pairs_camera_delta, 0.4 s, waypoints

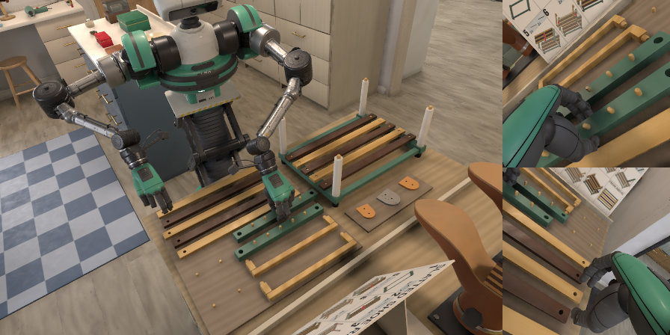R -269 110 1038, 13 75 65, 53 50 -68, 41, tips 15 19 124, 24 75 126, 6 74 125, -10 40 66, -22 39 60. L 83 142 1070, 11 76 64, -51 -51 69, 25, tips 16 -27 124, 24 -67 125, 7 -67 125, -10 -40 64, -21 -39 58. Base. Camera 839, -11 -76 -65

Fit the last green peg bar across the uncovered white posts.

R: position x=+27 y=+3 z=-4 grip=-1 thumb thumb_x=+0 thumb_y=+0 thumb_z=+0 index index_x=+0 index_y=+0 index_z=+0 middle middle_x=+0 middle_y=+0 middle_z=+0 ring ring_x=+0 ring_y=+0 ring_z=+0 little little_x=+0 little_y=+1 little_z=+0 | L: position x=-1 y=-19 z=-16 rotation rx=+0.0 ry=-0.4 rz=-0.3 grip=-16 thumb thumb_x=+2 thumb_y=-21 thumb_z=-7 index index_x=-1 index_y=+10 index_z=-3 middle middle_x=-1 middle_y=+11 middle_z=-4 ring ring_x=+0 ring_y=+0 ring_z=-5 little little_x=+1 little_y=+0 little_z=-4 | base forward=+0 left=+0 turn_left=+0.0
